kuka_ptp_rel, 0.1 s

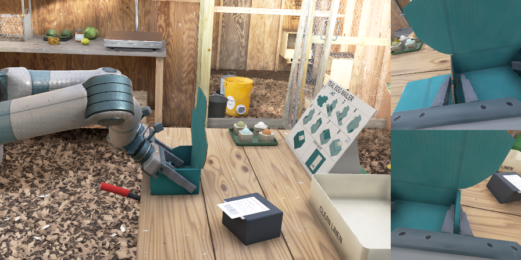R joints 112 23 -128 121 -141 71 -60, 693 -121 877, 78 -5 -62, -6 -100 0, 9. L joints 86 30 -97 122 -152 85 -86, 687 76 877, 81 -6 -58, -7 -100 0, 30. Torso joints 580. Base. Camera 443 -1368 1510, 19 92 -33, 98 -18 5

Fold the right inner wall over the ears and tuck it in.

R: PTP_REL {A1 -0.17, A2 0.12, A3 0.27, A4 0.04, A5 -0.02, A6 0.21, A7 -0.20}
R: GRIP(0.0)
L: PTP_REL {A1 1.37, A2 0.27, A3 0.92, A4 0.74, A5 1.85, A6 0.68, A7 -0.45}
